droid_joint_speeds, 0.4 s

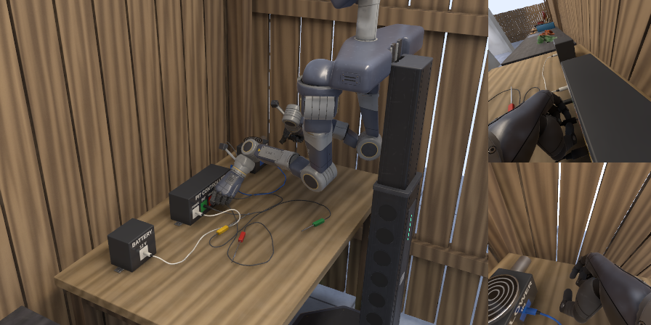R joints -13 -2 -5 106 -46 -97 119, 414 -262 133, 47 -8 -88, -17 -98 0, 11, tips 17 29 106, 17 66 108, 7 43 74, -10 40 66, -21 39 59. L joints -65 22 53 70 -61 -80 125, 487 157 33, 41 4 -91, 7 -100 -1, 0, tips 16 -36 106, 19 -56 108, 7 -45 64, -10 -43 56, -22 -42 51. Torso joints 713. Base. Camera -502 1584 1048, 47 -77 -44, -86 -51 -1

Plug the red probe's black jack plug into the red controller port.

[0.00, 0.00, 0.00, 0.00, 0.00, 0.00, 0.00, 0.88, 0.000, 0.000, 0.000, 0.000, 0.000, 0.000, 0.000, 0.000, 0.000, 0.000, 0.000, 0.000, 0.000, 0.000, 0.000, 0.12, 0.13, -0.01, -0.11, -0.07, -0.03, -0.02, 1.00, 0.000, 0.000, 0.000, 0.000, 0.000, 0.000, -0.001, -0.002, -0.002, 0.000, 0.000, 0.000, 0.000, 0.000, 0.000, 0.000, 0.000, 0.000, 0.000]
